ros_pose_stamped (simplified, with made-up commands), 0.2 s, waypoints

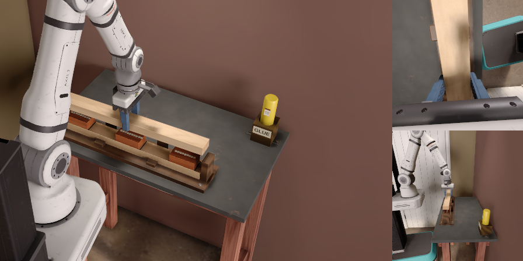R 424 -90 125, 0 -4 -100, -99 17 0, 45. Camera -791 -527 1259, 73 14 -67, 25 -96 7
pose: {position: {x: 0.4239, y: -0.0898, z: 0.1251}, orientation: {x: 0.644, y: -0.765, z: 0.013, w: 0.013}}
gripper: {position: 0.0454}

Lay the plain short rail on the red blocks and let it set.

pose: {position: {x: 0.4234, y: -0.0906, z: 0.1174}, orientation: {x: 0.644, y: -0.765, z: 0.013, w: 0.013}}
gripper: {position: 0.0356}
